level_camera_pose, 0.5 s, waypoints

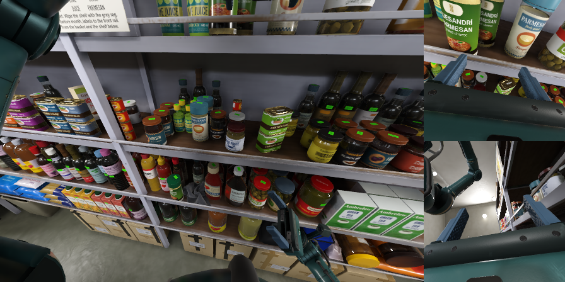R 172 392 215, -62 -75 23, 34 1 94, 100. L 82 -61 331, 19 30 93, 98 -1 -19, 94. Base. Head 10 35. Camera 1438, 0 57 82, 100 0 0
R543598304438425523534501594100 L521485333519530593598499481094 B500500500 E500500

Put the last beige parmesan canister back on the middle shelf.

L535470347520525595598499480094
